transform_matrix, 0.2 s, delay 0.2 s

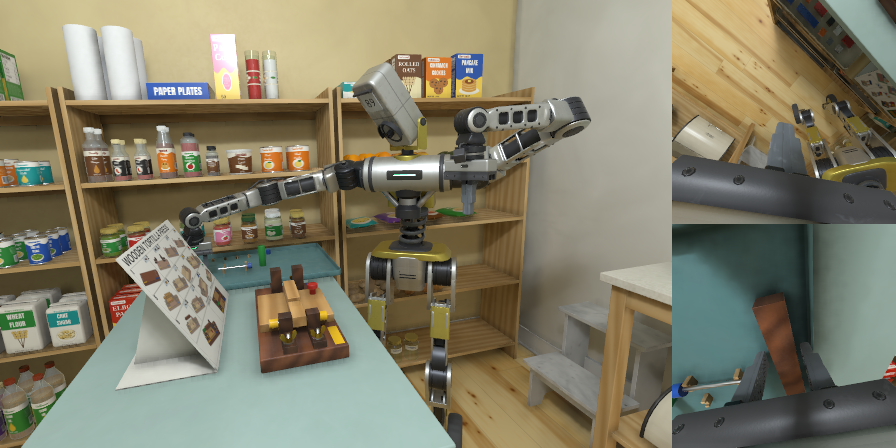R 340 -700 44, -20 -17 -97, 64 -77 0, 42. L 380 200 288, 0 0 -100, -48 -88 0, 0. Base. Camera 1285 192 439, -92 -35 -20, -34 94 -4
right matrix: 0.745 0.637 -0.197 0.340 0.615 -0.771 -0.165 -0.700 -0.257 0.002 -0.966 0.044; gripper: 0.042
left matrix: 0.878 -0.479 0.003 0.380 -0.479 -0.878 0.001 0.200 0.003 -0.002 -1.000 0.288; gripper: 0.000
base: 0.000 0.000 0.000

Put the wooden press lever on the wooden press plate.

right matrix: 0.745 0.637 -0.197 0.339 0.615 -0.771 -0.166 -0.701 -0.258 0.002 -0.966 0.022
left matrix: 0.878 -0.479 0.003 0.380 -0.479 -0.878 0.000 0.200 0.003 -0.002 -1.000 0.288
